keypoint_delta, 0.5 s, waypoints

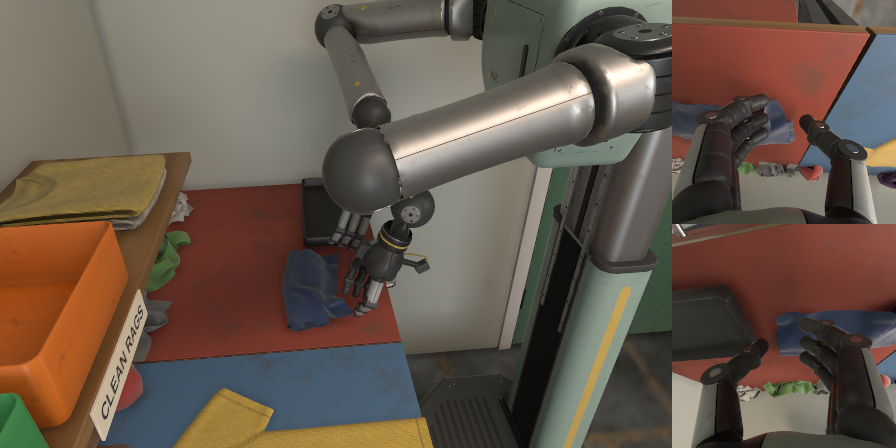R -2 636 940, -40 92 0, 2 1 -100, 36, tips 0 -27 145, 23 26 147, 0 26 147, -23 26 147. L 29 662 746, -41 91 0, 4 1 -100, 36, tips 0 27 145, 23 -26 147, 0 -26 147, -23 -26 147. Base. Camera 1511, -1 54 84, 100 3 0

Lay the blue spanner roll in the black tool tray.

R472468522546516503547515494t500499500i500502500m500502500r500501500 L472452462544513493543515502t500501500i500498500m500498500r500498500 B500500500
